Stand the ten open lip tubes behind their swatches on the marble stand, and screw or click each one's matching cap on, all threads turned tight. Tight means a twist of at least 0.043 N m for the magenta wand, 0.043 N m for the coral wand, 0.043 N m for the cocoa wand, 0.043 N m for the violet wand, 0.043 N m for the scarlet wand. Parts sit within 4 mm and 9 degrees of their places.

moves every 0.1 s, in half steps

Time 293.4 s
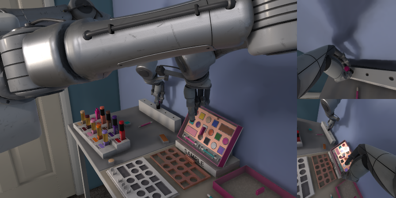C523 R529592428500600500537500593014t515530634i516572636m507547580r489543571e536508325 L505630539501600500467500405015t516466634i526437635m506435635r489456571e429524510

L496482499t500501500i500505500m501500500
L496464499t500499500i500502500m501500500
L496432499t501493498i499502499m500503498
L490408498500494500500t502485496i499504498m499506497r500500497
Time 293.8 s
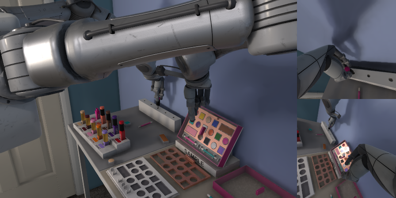C523 R529592428500600500537500593014t515530634i516572636m507547580r489543571e536508325 L505623539501600500467500405013t516467634i526439636m507436635r489456571e427518511

L464408495500466500500t501486496i499505498m499506497
L437426489498438502500t501486496i499506497m500507497r500500497
L421452486498422502500t501486495i498507497m500508497r500500497e502464488
L417472487500416502500t501485495i498507497r500500497e507478487
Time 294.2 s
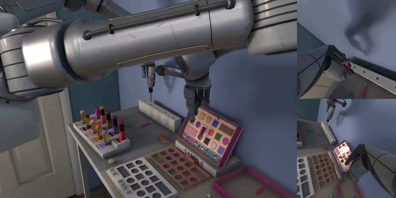C523 R529592428500600500537500593014t515530634i516572636m507547580r489543571e536508325 L494607537502600500506500400010t516464634i526440635m507436635r489456567e424505510

L415484487500414502500t501485495r500500497
L413490486498412502500t501485496r500499497
L413494486497412504500t501485496r500499497
L413496486497412504500t501485496r500499497
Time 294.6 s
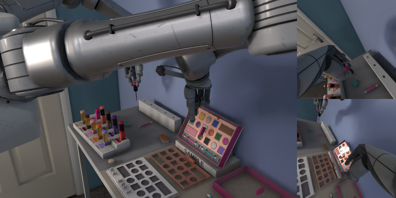C523 R529592428500600500537500593014t515530634i516572636m507547580r489543571e536508326 L477604535502600500565499424010t516464634i526440635m507436635r489455563e422503511

L413496484500412502500t501485495r500499497
L413498484500412502500t500485495
L413500486498412502500t500485495r500499499e459518532
L413500486496412501500t500485495m500509496e450516535
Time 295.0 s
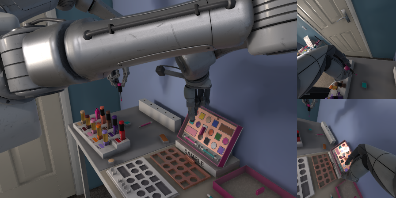C523 R529592428500600500537500593014t515530634i516572636m507547580r489543571e536508326 L461604532501600501596499472010t516464634i526440635m507436635r489454561e414505517

L413500486498414502500t500485495
L413502486498414502500t500485495e419524545
L419502488498418502500t500485495e409530545
L424504491498426502500t500485495
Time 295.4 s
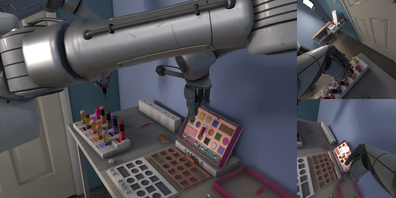C523 R529592428500600500537500593014t515530634i517572636m507547580r489543571e536508325 L443604529501600501594499535010t516464634i526440635m507436635r489454561e396508526

L444504493498446500500t500485495
L467504493498466500500t500485495
L483504494498482502500t500485495
L494506499t500485495
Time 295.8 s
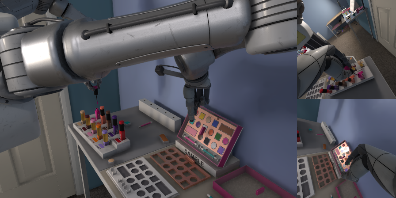C523 R528592428500600500537500593014t515530634i516572636m507547580r489543571e536508325 L433605527500600500575500566010t516464634i526440635m507436635r489454561e385509530

L498504500t500485495
Lt500485495
Lt500485495
Lt500485495
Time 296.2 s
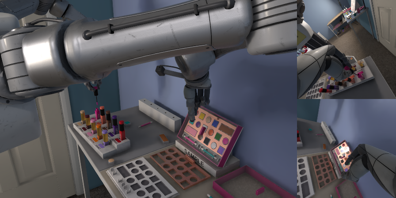C523 R529592428500600500537500593014t515530634i516572636m507547580r489543571e536508326 L433606527500600500575500566010t516464634i526440635m507436635r489454561e385510530

Lt500485495
Lt499485495
L498500500t499485495
Lt499485495
L496502499t499485495i499506498
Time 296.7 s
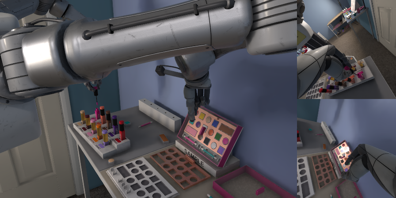C523 R529592428500600500537500593014t515530634i517572636m507547580r489543571e536508326 L433606528500600500575500566010t516464634i526440635m507436635r489454561e385510530

L495510497t499485495
L493516496t499485495
L494518499t499485495
L498520500t499485495
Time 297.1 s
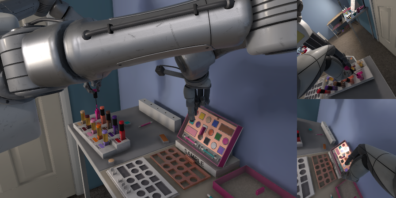C523 R528592428500600500537500593014t515530634i516572636m507547580r489543571e536508326 L432609527500600500575500566010t516464634i526440635m507436635r489454561e386512530

L498520500t499485495
L498522500t499485495
L498528498t499485495
L498534498500500498500t499485495
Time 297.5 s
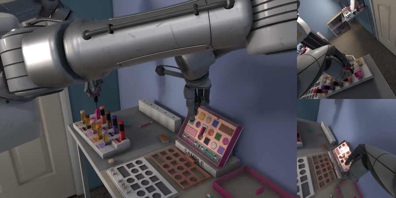C523 R529592428500600500537500593014t515530634i517572636m507547580r489543571e536508326 L432614527500600500575500566010t516464634i526440635m507436635r489454561e387515531

L498536500t499485495
L498534500t499485495
L496530499t499485495
L496522499t499485495
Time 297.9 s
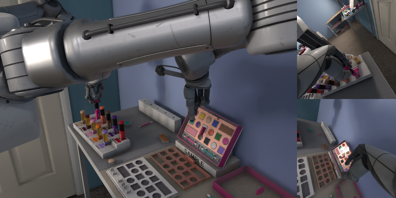C523 R529592428500600500537500593014t515530634i516572636m507547580r489543571e536508325 L432622527500600500575500566010t516464634i526440635m507436635r489454561e388521531

L498514498t499485495
L498510498t499485495
Lt499485495
L496504499500514500500t499485495e517500495
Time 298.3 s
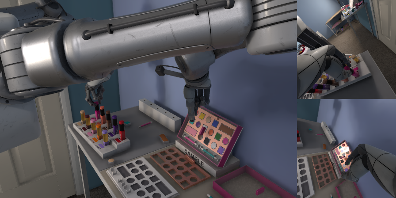C523 R528592428500600500537500593014t515530634i516572636m507547580r489543571e536508326 L433624527501600500575500566010t516464634i526440635m507436635r489454561e389522531

L498504502500536500500t499485495
L500504500500564500500t499485495
L498504500500594500500t499485495
L498504500500610502500t499485495
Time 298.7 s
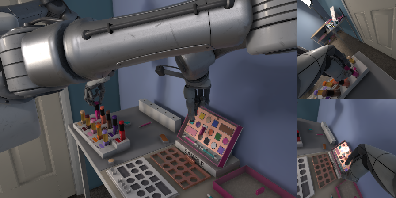C523 R529592428500600500537500593014t515530634i517572636m507547580r489543571e536508326 L433625527501600499597499526010t516464634i526440635m507436635r489454561e395518529

L500504500502616502500t499485495e531480486
L500504500502616500500t499485495m499508497
L498504500502616500500t499485495
L498504500502616500500t499485495
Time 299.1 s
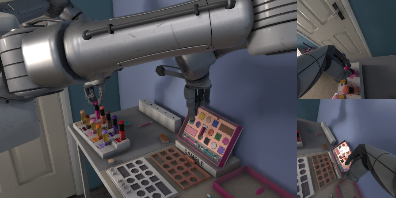C523 R529592428500600500537500593014t515530634i516572636m507547580r489543571e536508326 L433625528500600499582500443010t516464634i526440635m507436635r489454561e399511526

L498504498500614500500t498485495e481480502
L498504498500614500500t498485495e463486509
L498504500502614500500t498485495e442490517
L496504497502614500500t498485495e418496522
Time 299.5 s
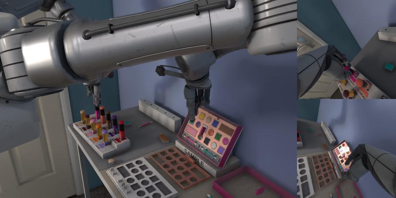C523 R529592428500600500537500593014t515530634i516572636m507547580r489543571e536508326 L434625527499600500511500401010t516464634i526440635m506436635r489454561e391506528

L496504497500614498500t498485495e393502523
L496504497498614498500t498485495e365518522
L495504497500614498500t498485495e348532516
L492504498500614498500t498485495e364530505
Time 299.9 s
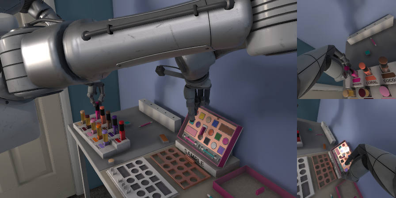C523 R528592428500600500537500593014t515530634i517572636m507547580r489543571e536508326 L434625527499600500432499427010t516464634i526440635m506436635r489454561e364509532

L492506500498612498500t498485495e421506496
L496504499498598498500t498485495e493478494
L500502500499574496500t498485495
L502502502499546496500t498485495
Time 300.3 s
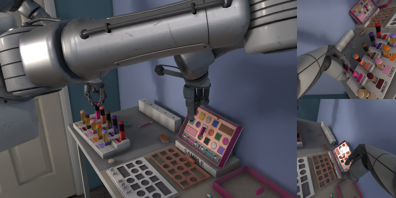C523 R528592428500600500537500593014t515530634i517572636m507547580r489543571e536508326 L433625526500600501401500489009t516464634i526440635m506436635r489454561e359504531

L498502502500520500500t498485495
L496502499500506500500t497485495
Lt497485495i498506498
Lt497485495
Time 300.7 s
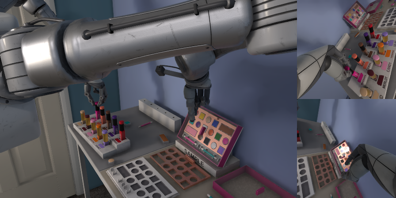C523 R528592428500600500537500593014t515530634i516572636m507547580r489543571e536508326 L433625527501600501400501498010t516463634i526440635m506436635r489454561e364501530

Lt497485495
Lt498493498i499503499m500504498
L498502500500496500500t500499500i501500500m500501500
Lt500501500m500499500
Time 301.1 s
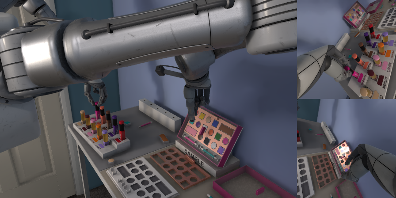C523 R529592428500600500537500593014t515530634i516572636m507547580r489543571e536508326 L433625527501600501400501497011t516464634i526439635m506436635r489454561e363501530

Li500499500
Lt500501500i500498500m500499500
Lm500499500
Lt499504500i500494500m500494500
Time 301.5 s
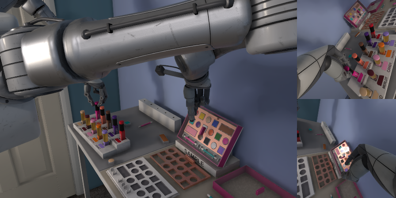C523 R528592428500600500537500593014t515530634i516572636m507547580r489543571e536508326 L433625527501600501400501497014t516466634i526438635m506434635r489454561e363502530

Lt499506500i500492500m500493500r500502505
L498500498500490500500m500495500r500501506
L500500498498472500500t500502500i499496500m500499500r500501506
L498500498498448500500t500499500i499498500r500501506e433560509
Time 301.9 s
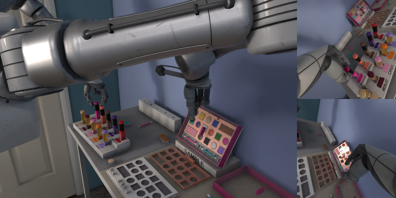C523 R529592428500600500537500593014t515530634i516572636m507547580r489543571e536508326 L434625527500600500401500487026t515472634i526430635m506428635r489455566e358505531

L496498499500426500500
L497496504500408500500r500501504e468576508
L499496504500398500500
L504498501502392498500
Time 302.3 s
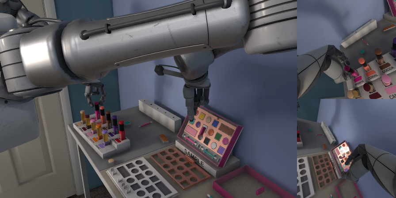C523 R528592428500600500537500593014t515530634i516572636m507547580r489543571e536508326 L433625527500600498429499429025t515470634i525429635m506429635r489457571e350520533

L502498498502388500500e583546513
L500498498502386500500e602534509
L500498498502386502500
L498500498502386502500
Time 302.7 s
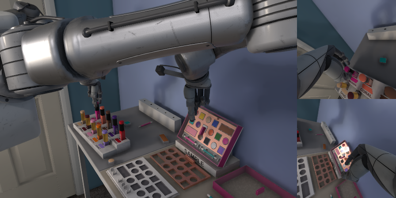C523 R529592428500600500537500593014t515530634i516572636m507547580r489543571e536507326 L433625528501600499507499400025t515470634i525429635m506429635r489456571e368529534

L498500500502386502500
L498500500500386502500
L496500497500384502500e557526491
L496500497500386502500e555506491
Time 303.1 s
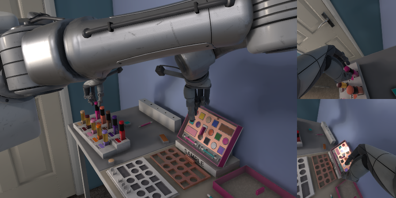C523 R529592428500600500537500593014t515530634i516572636m507547580r489543571e536508326 L433625528501600499573499432025t515470634i525429635m506429635r489456571e380538533

L498498498500386500500e536508493
L498498500500384500500
L498500500498384500500
L496500499498386500500
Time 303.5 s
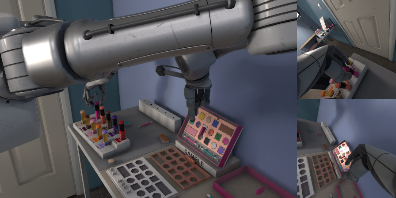C523 R529592428500600500537500593014t515530634i517572636m507547580r489543571e536508326 L433625527500600500597500523025t515470634i525429635m506429635r489456572e382542532

L496500499500386500500
L498500498500386498500
L498500498500384498500
L498500500498386498500
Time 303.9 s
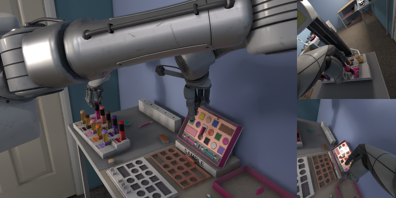C523 R529592428500600500537500593014t515530634i517572636m507547580r489543571e536508325 L432625527499600501546500589025t515470634i525429635m506429635r489456572e370548533

L498500500498386498500
L498500498500396498500
L498498498500418498500
L500498498499446496500
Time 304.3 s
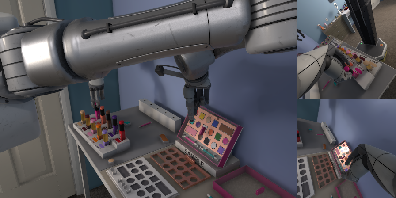C523 R528592428500600500537500593014t515530634i517572636m507547580r489543571e536508325 L432625527499600500473500596025t515470634i525429635m506429635r489456572e352549532

L502498498499474496500
hold
hold
hold
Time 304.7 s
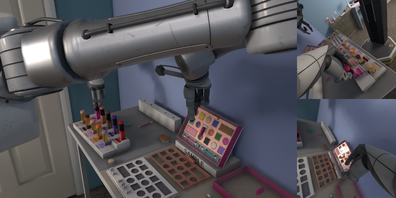C523 R529592428500600500537500593014t515530634i516572636m507547580r489543571e536508326 L433625527500600499462501593025t515470634i525429635m506429635r489456572e349550532

hold
hold
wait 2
L502498500502498500500t500498500i500502500m500503500
L502498502t501496500i500504500m500504500
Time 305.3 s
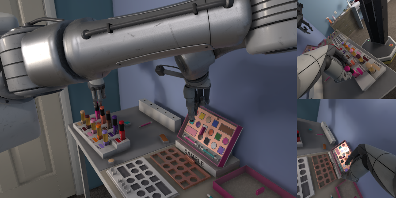C523 R528592428500600500537500593014t515530634i517572636m507547580r489543571e536508326 L433625527500600500462500592023t515469634i525430635m506430635r489456572e348549532

L500498502500500500500m500505500
L500498500500502500500t501496500i500504500m500505500
Lt501497500i500504500m500505500
L498498498500504500500t500497500i500504500m500505500
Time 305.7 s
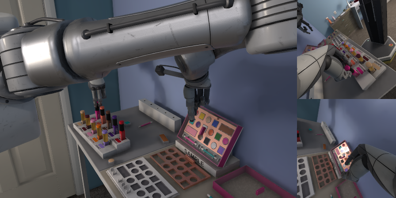C523 R528592428500600500537500593014t515530634i516572636m507547580r489543571e536508326 L433625527500600500463500593015t516466634i525434635m506435635r489456572e349549532

L498498498500522500500t500501500i500502500m500505500
L498500498500548500500t500497499m500501499
L500500500500576500500t501490497i499503499m500503498r500500498
L500500498502596500500t502483495i499506498m500504497r500500497
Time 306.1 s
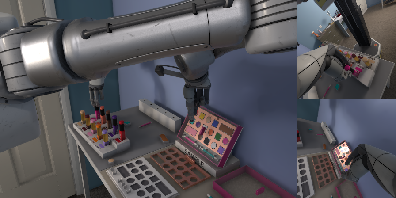C523 R528592428500600500537500593014t515530634i517572636m507547580r489543571e536508326 L433625527501600500505500600012t516464634i525435635m506438635r489456571e358550532

L500498498502606502500t501483495i499508497m500506497r500500497
L500498498502610502500t501485495i499509497m500507497r500500497
L500498498502610502500t501485495r500500497
L498498498502610502500t501485495r500500497
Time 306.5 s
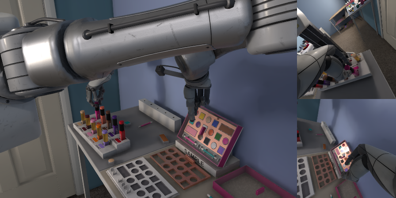C523 R529592428500600500537500593014t515530634i516572636m507547580r489543571e536508326 L433625527501600499576500565010t516463634i526435635m507438635r489456567e375548532

L498498498502610502500t501485495r500500497e562460496
L500498500502608502500t501485495r500499497e554448497
L500498500502608500500t501485495r500499497
L498498500502610500500t501485495i498509497r500499497
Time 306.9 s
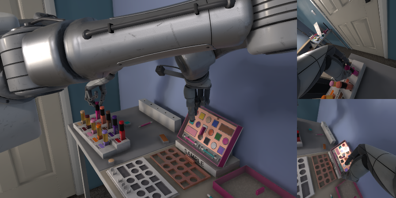C523 R529592428500600500537500593014t515530634i516572636m507547580r489543571e536508326 L434625527500600499600500499010t516463634i526435635m507438635r489456563e385539532

L496498499502610500500t501485495
L498498500502610500500t501485495r500499498
L498498498502610500500t501485495
L498498498502608500500t501485495r500498499
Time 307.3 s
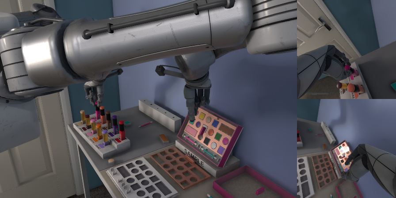C523 R529592428500600500537500593014t515530634i516572636m507547580r489543571e536508326 L434625527500600500558500419010t516463634i526435635m507438635r489454561e383530533

L498498498500608500500t501485495
L496498499500608500500t501485496
L496498499500608498500t501485496
L496498499500606498500t501485495
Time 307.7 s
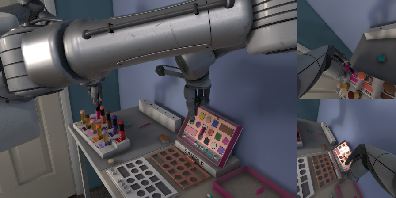C523 R528592428500600500537500593014t515530634i516572636m507547580r489543571e536508326 L434625527500600500480500402010t516463634i526435635m507438635r489453560e371521534

L496498499500606500500t501486495
L496498499500606500500t501486495
L496498499498604498500t501486495e443460488
L496498501496600497500t501486495e464462489
